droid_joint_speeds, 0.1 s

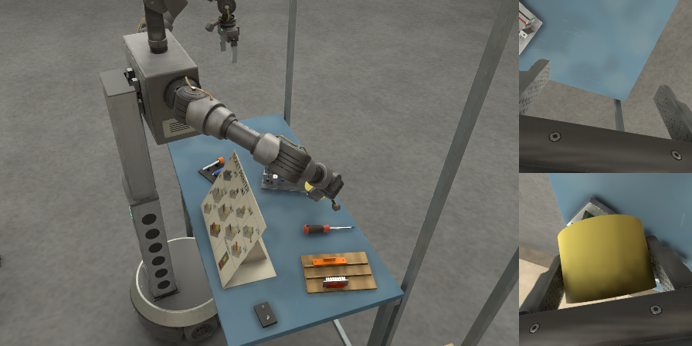R joints 76 62 -119 84 -14 32 12, 515 -375 953, 22 69 -69, -88 -16 -45, 80. L joints 136 24 -96 130 -71 40 -160, 361 140 1333, 0 0 -100, 0 100 0, 110. Torso joints 897. Base. Camera -248 -1452 2124, 33 69 -64, 91 -42 0

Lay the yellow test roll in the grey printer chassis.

[0.25, -0.02, -0.19, 0.50, 0.11, -0.64, -1.54, 0.39, 0.00, 0.01, 0.00, 0.00, 0.00, 0.00, 0.00, 0.00, 0.000, 0.000, 0.000, 0.00]
